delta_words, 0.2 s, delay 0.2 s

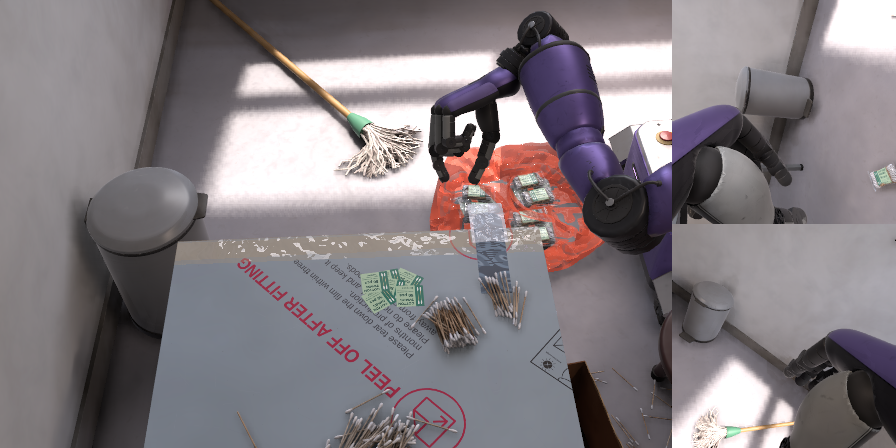R 212 820 1647, 0 100 0, -100 0 0, 168, tips 26 -19 216, 37 182 218, 7 183 219, -22 184 213, -49 181 180. L 180 1305 1225, -10 78 -62, 99 2 -13, 20, tips 26 -49 218, 28 -114 220, 10 -76 130, -17 -70 116, -37 -68 104. Camera 1665, -5 77 64, 100 7 0

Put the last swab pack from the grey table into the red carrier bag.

R right 0 tipaway 0t500500500i500500500m500500500r500500500l500500500 L left 21 down 63 near 16 tipnear 2 cw 6 tipleft 1 open 33t500522500i500477500m499500500r500500499l500500499
